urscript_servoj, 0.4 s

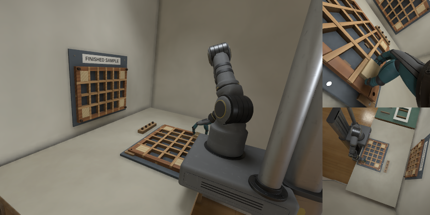R joints 51 36 -35 130 -90 -58 23, 202 -298 847, 6 -6 -100, 100 -1 6, 50, tips 12 7 105, 20 69 105, 5 69 105. Torso joints 580. Base. Camera 71 606 1236, 39 -88 -27, -90 -43 9
servoj([0.8895, 0.6363, -0.6040, 2.2650, -1.5769, -1.0133, 0.3978])
rq_move(97)
set_thumb([0.012, 0.007, 0.105])
set_index([0.020, 0.069, 0.105])
set_middle([0.005, 0.069, 0.105])
set_torso([0.580])
set_base([0.000, 0.000, 0.0000])

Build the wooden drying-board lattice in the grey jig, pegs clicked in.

servoj([0.8538, 0.6542, -0.6141, 2.2178, -1.6446, -0.9834, 0.5206])
rq_move(144)
set_thumb([0.014, 0.023, 0.103])
set_index([0.019, 0.060, 0.105])
set_middle([0.005, 0.062, 0.103])
